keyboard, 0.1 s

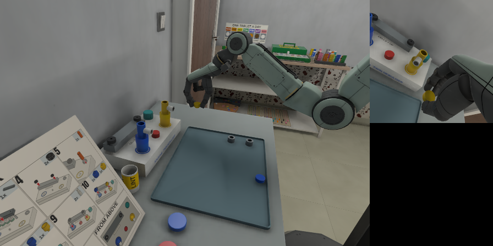R 61 344 783, 0 100 0, -91 0 42, 21, tips 19 35 149, 32 74 150, 8 75 150, -13 49 70. Base. Camera 1291, 2 49 87, 100 -4 0

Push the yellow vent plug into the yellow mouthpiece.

> a21 r9 w3 k1 q5 x15
